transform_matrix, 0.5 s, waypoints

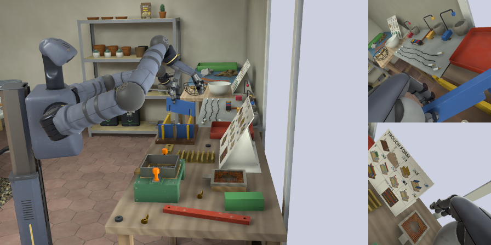R 571 -148 394, 0 0 -100, 100 0 0, 96, tips 15 -12 123, 21 106 124, 4 106 125, -13 107 122, -28 104 102. L 643 431 218, 5 -1 -100, -73 -69 -3, 7, tips 15 -35 124, 24 -56 126, 6 -58 125, -10 -43 56, -22 -42 51. Base. Camera 237 -1576 704, 21 93 -29, 97 -23 -2
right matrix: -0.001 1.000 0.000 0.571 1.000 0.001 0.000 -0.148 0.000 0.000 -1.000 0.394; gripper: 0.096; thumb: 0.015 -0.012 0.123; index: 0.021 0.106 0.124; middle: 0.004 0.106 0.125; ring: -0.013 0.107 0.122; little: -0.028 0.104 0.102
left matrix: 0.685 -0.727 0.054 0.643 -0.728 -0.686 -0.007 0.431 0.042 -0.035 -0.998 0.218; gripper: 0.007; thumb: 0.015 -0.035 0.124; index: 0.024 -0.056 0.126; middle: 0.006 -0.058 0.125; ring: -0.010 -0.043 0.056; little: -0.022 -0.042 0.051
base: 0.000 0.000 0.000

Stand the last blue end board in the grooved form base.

right matrix: 0.000 1.000 0.000 0.571 1.000 0.000 0.000 -0.148 0.000 0.000 -1.000 0.394
left matrix: 0.947 -0.312 0.082 0.659 -0.313 -0.950 -0.003 0.566 0.079 -0.022 -0.997 0.182; gripper: 0.000; thumb: 0.018 -0.056 0.116; index: 0.021 -0.045 0.121; middle: 0.006 -0.050 0.121; little: -0.021 -0.042 0.051
